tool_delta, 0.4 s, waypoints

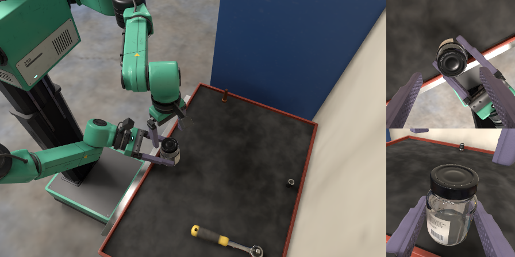R -42 770 427, 94 31 -11, -12 1 -99, 59. L -48 675 434, 0 100 0, -74 0 -67, 80. Camera 818, 3 83 56, 100 -3 0

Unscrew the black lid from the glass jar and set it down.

R489495504500500500490 L500500500500500499500
